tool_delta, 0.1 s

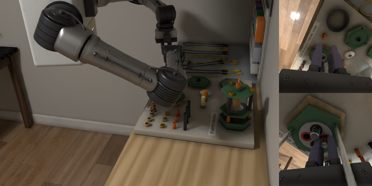R 108 649 1178, 0 100 1, 73 1 -68, 13. L 93 535 1359, 0 100 0, 100 0 6, 17. Base. Camera 728, -3 48 88, 100 6 0

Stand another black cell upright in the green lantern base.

R500500493500499499515 L500500500 B500500500
